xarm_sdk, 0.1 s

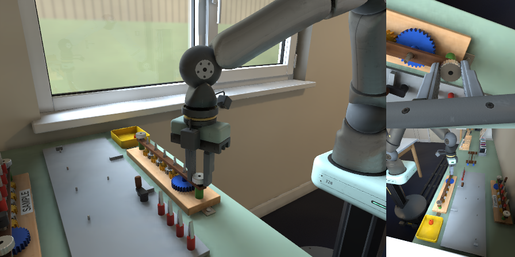R 585 -65 867, 0 1 -100, -40 92 0, 28. Camera 863 333 1143, -52 -79 -33, -84 55 0
arm.set_servo_cartesian([584.8, -65.4, 867.0, 179.8, 0.3, -156.5])
arm.set_gripper_position(217)

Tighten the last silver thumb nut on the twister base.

arm.set_servo_cartesian([584.5, -66.2, 867.0, 179.4, 0.0, -157.5])
arm.set_gripper_position(309)
